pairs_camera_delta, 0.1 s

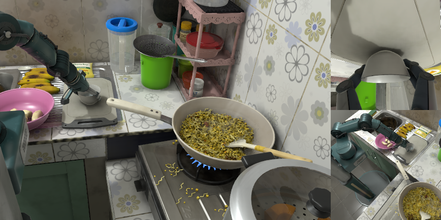R -284 -57 1166, 19 38 91, -89 -31 32, 68, tips 0 -43 122, 10 39 123, -10 39 123. Camera 1495, 8 -81 -58

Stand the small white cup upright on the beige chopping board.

position x=+0 y=+1 z=+1 rotation rx=-0.2 ry=+0.0 rz=+0.0 grip=-14 thumb thumb_x=+0 thumb_y=+2 thumb_z=+0 index index_x=+0 index_y=-2 index_z=+0 middle middle_x=+0 middle_y=-2 middle_z=+0
